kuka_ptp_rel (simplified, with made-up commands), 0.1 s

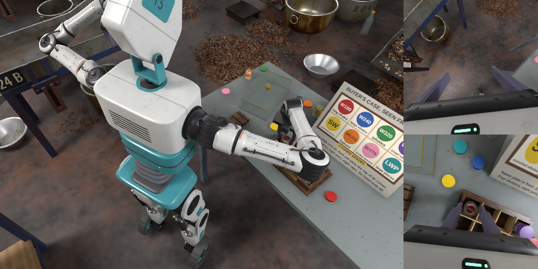R joints 65 81 -79 113 -107 69 41, 425 -407 68, 21 -2 -98, -10 -100 0, 53. L joints 114 85 -81 122 -87 110 -115, 366 424 321, 26 15 -95, 50 -87 0, 128. Torso joints 403. Base. Camera -435 -537 1109, 51 35 -78, 53 -84 -3

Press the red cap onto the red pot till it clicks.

R: PTP_REL {A1 0.39, A2 0.20, A3 0.37, A4 0.28, A5 0.41, A6 0.65, A7 -0.10}
